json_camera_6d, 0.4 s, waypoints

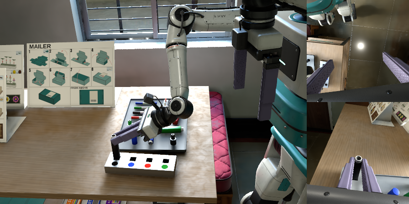R -125 124 1177, -82 41 41, 17 -51 84, 19. L 214 -9 761, 7 86 51, 16 49 -86, 128. Base. Camera 1591, -7 -86 -51
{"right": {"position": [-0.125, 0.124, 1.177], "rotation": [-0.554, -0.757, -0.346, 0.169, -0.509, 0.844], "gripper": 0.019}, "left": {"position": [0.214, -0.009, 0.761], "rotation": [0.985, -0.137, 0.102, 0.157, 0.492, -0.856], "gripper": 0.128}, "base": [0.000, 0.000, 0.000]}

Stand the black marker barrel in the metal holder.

{"right": {"position": [-0.125, 0.132, 1.181], "rotation": [-0.554, -0.754, -0.353, 0.168, -0.516, 0.840], "gripper": 0.000}, "left": {"position": [0.214, -0.009, 0.761], "rotation": [0.985, -0.137, 0.102, 0.157, 0.492, -0.856], "gripper": 0.128}, "base": [0.000, 0.000, 0.000]}
